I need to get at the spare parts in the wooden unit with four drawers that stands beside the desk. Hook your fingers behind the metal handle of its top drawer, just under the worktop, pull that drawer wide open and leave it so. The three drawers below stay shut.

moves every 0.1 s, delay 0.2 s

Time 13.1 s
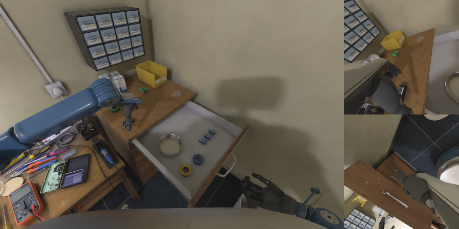C543 R597673321428463559471593524000t591636613i533615649m507620658r481611650l455598629e632625174 L443631382500600500502500400136t521515675i530352677m506351678r482350673l460353646e347598298

hold
hold
hold
hold
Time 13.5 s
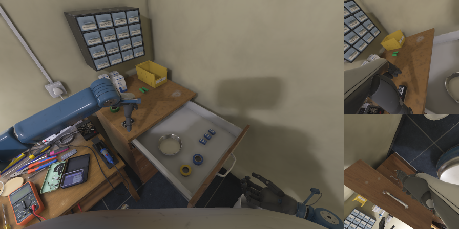C543 R597673321428463559471593524000t591636613i533615649m507620658r481611650l455598629e631625174 L443631382500600500502500400136t521515675i530352677m506351678r482350673l460353646e347597298

hold
hold
hold
hold
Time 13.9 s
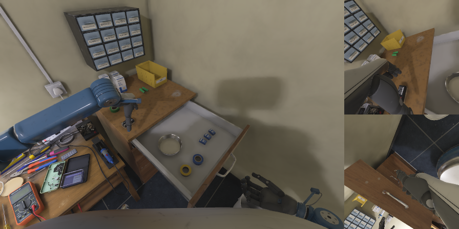C543 R597673321428463559471593524000t591636613i533615649m507620658r481611650l455598629e631625174 L443631382500600500502500400136t521515675i530352677m506351678r482350673l460353646e347597298

done
